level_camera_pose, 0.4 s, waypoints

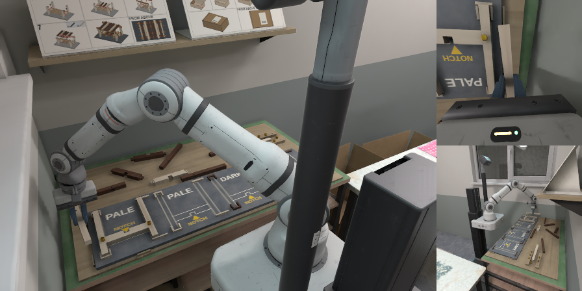R -440 674 688, -9 100 -4, -83 -10 -55, 17. Base. Camera 751, -1 51 86, 100 1 0
R390669422491600496417490445017 B500500500

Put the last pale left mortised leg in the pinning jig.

R400668426492600497451493413000
